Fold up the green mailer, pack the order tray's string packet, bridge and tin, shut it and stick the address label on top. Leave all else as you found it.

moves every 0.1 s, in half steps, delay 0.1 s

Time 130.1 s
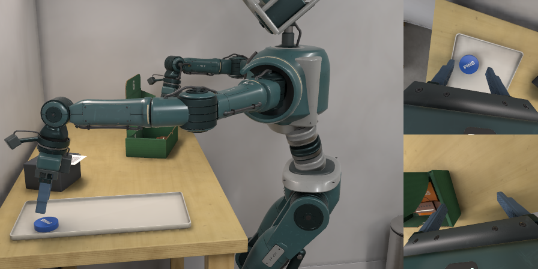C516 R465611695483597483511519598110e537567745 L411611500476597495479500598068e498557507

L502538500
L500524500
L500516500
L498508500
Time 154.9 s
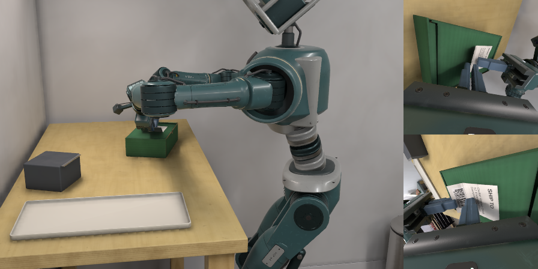C516 R458607655491570429509571570000e526580733 L457603646508570571510428569010e475556536

L500504498496500498500
L500502498
L498502488
L496502474
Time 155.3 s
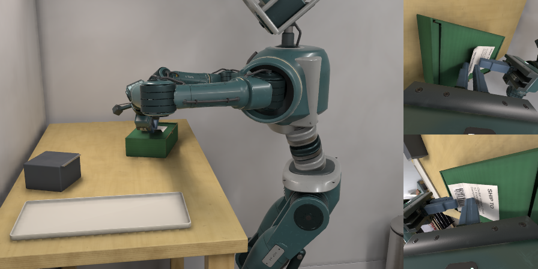C516 R458607655491570429509571569000e526580733 L457604645508571570509430571011e474556536

L494500468
L496498470500500500489
L498490484
L498484502
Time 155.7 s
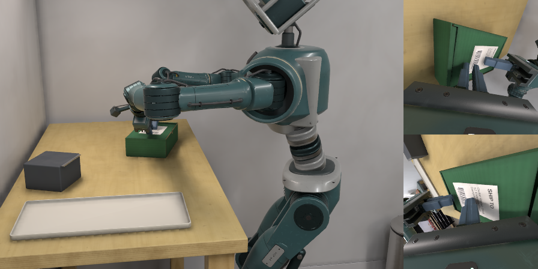C516 R458607655491570429509571570000e526580733 L456604639508571570509430570004e477557531

L502488528
L506498546
L506512552
L504522546
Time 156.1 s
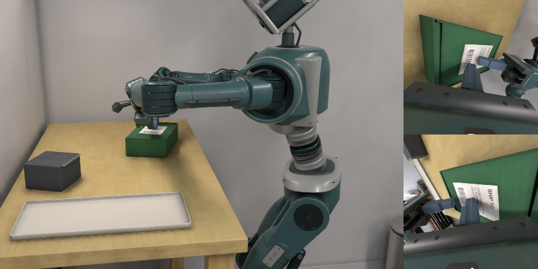C516 R458607655491570429509571570000e526580733 L457602645508571570509430570000e475556535

L502528526e490504524
L500526508e496504510
L500516500
hold
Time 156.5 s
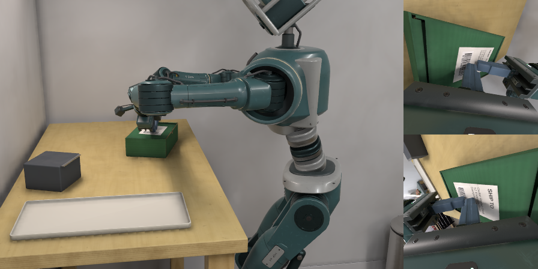C516 R458607655491570429509571570000e526580733 L457606650508571570509429570000e472557541

hold
R500510500502500498500
R500510502 L498510500
R500510514 L498510492
R502510526 L496510484
R504512538 L496510476
